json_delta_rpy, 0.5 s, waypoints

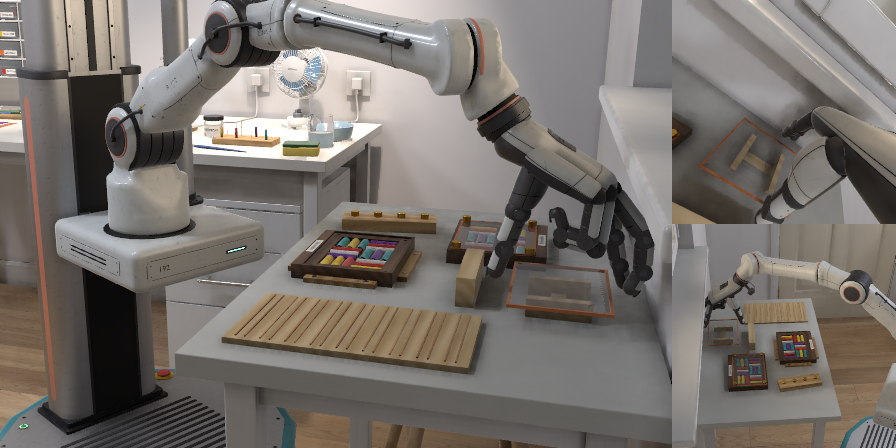R 879 73 59, 0 0 -100, 87 50 0, 136, tips 22 -14 176, 33 142 179, 9 148 178, -14 57 94, -30 56 85. Base. Camera 1339 -787 377, -68 68 -27, 71 71 1

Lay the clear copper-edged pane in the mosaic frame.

{"arm": {"position": {"x": 1.9, "y": -0.5, "z": -20.7}, "grip": 0.90, "thumb": {"thumb_x": 0.1, "thumb_y": 12.0, "thumb_z": 2.9}, "index": {"index_x": 0.5, "index_y": -2.2, "index_z": 0.2}, "middle": {"middle_x": 0.0, "middle_y": -8.2, "middle_z": 0.4}, "ring": {"ring_x": -0.7, "ring_y": -0.1, "ring_z": -4.3}, "little": {"little_x": 1.4, "little_y": 0.0, "little_z": -4.2}}}
